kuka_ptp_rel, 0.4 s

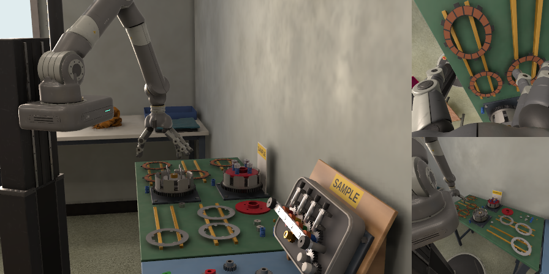R joints -81 44 -9 117 11 24 45, 198 445 85, 1 0 -100, 99 13 1, 149, tips 0 -87 176, 30 125 157, 0 85 178, -30 124 157. Torso joints 930. Base. Camera 1012 -1365 594, -31 93 -22, 95 32 -1

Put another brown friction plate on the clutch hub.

PTP_REL {A1 -1.75, A2 3.00, A3 1.58, A4 -4.57, A5 -3.21, A6 1.34, A7 -3.22}
GRIP(148.5)
